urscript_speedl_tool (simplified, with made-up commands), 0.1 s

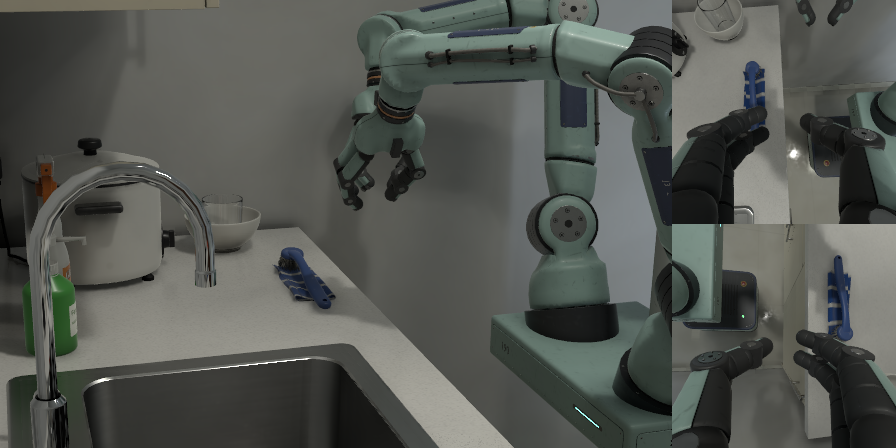R 86 480 2050, -2 92 -39, -96 -13 -23, 28, tips 0 -26 177, 15 25 178, -15 24 178. L 67 444 1808, -15 85 51, 96 0 29, 41, tips 0 33 176, 15 -31 178, -15 -32 178. Camera 1544, 0 27 96, 100 -1 0

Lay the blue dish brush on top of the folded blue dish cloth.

halt
